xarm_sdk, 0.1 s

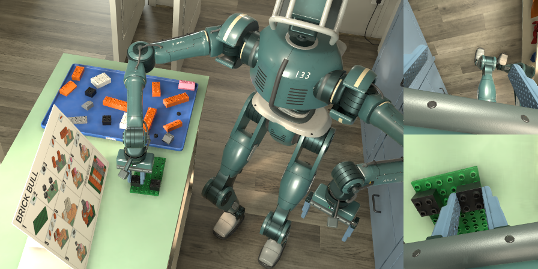R 526 -258 37, -2 -2 -100, 48 -88 1, 30. L 441 329 220, 0 0 -100, 0 -100 0, 110. Base. Camera 1268 391 1335, -59 -34 -74, -56 82 8
right.set_servo_cartesian([526.5, -258.2, 37.5, 179.4, 1.5, 28.4])
right.set_gripper_position(236)
left.set_servo_cartesian([440.8, 329.0, 220.2, 180.0, 0.0, 0.1])
left.set_gripper_position(850)
base.move(0.0, 0.0, 0.0)

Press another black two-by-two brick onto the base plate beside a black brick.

right.set_servo_cartesian([526.5, -258.2, 34.5, 179.4, 1.5, 28.4])
right.set_gripper_position(9)
